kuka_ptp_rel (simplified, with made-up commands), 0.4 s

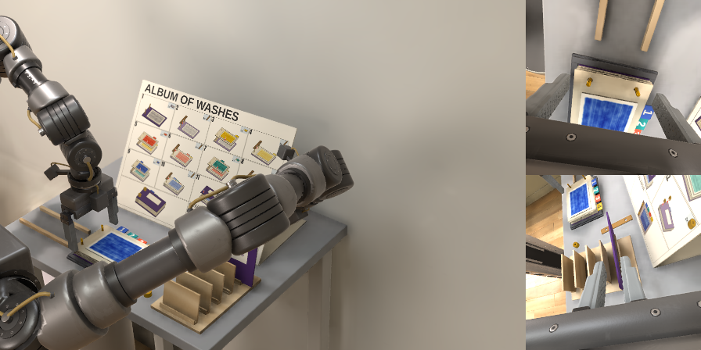R joints 123 31 -140 75 -15 75 -99, 585 -209 154, -29 67 -68, 96 16 -25, 20. L joints 121 16 -110 126 -65 18 117, 410 115 47, 0 0 -100, 99 15 0, 106. Torso joints 528. Camera -325 -1206 1136, 57 61 -54, 72 -69 -2

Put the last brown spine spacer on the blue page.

L: PTP_REL {A1 2.23, A2 -8.98, A3 -1.28, A4 -10.86, A5 -1.05, A6 5.13, A7 -22.95}
L: GRIP(52.1)
